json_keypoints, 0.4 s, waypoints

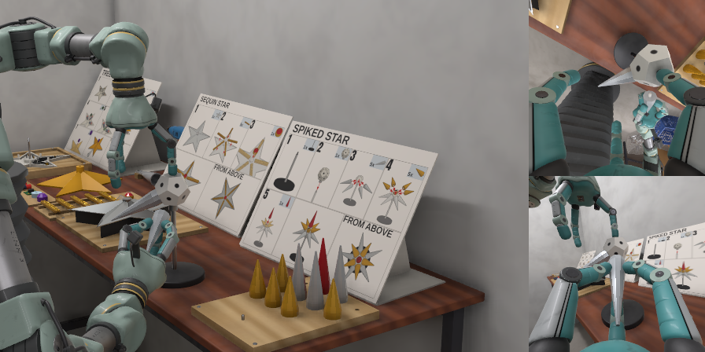R 425 -152 120, 75 52 42, 66 -52 -54, 17, tips 0 -17 146, 15 9 146, -13 8 146. L 462 -44 202, 4 -3 -100, 77 -63 5, 116, tips 0 68 145, 57 -33 147, -56 -33 147. Base. Camera -464 -1342 595, 68 69 -25, 72 -70 0
{"right": {"points": [335.3, -214.2, 69.2, 412.6, -142.6, 129.7, 437.2, -161.9, 109.7], "thumb": [0.0, -16.8, 145.7], "index": [15.4, 9.1, 146.1], "middle": [-12.6, 8.1, 145.8]}, "left": {"points": [457.1, -40.5, 321.8, 514.4, -87.2, 205.3, 409.3, -0.9, 198.5], "thumb": [0.0, 68.5, 145.2], "index": [56.5, -32.7, 146.7], "middle": [-55.6, -32.6, 147.1]}, "base": [0.0, 0.0, 0.000]}

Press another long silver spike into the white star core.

{"right": {"points": [350.8, -198.6, 68.4, 425.4, -126.8, 132.1, 452.1, -146.7, 111.2], "thumb": [0.0, 9.5, 129.8], "index": [-18.5, -10.0, 119.2], "middle": [19.4, -10.6, 118.8]}, "left": {"points": [460.6, -42.7, 310.6, 512.5, -84.4, 190.9, 409.7, -1.1, 190.4], "thumb": [0.0, 61.8, 148.1], "index": [56.4, -32.8, 146.9], "middle": [-55.9, -32.7, 147.0]}, "base": [0.2, -0.3, 0.000]}
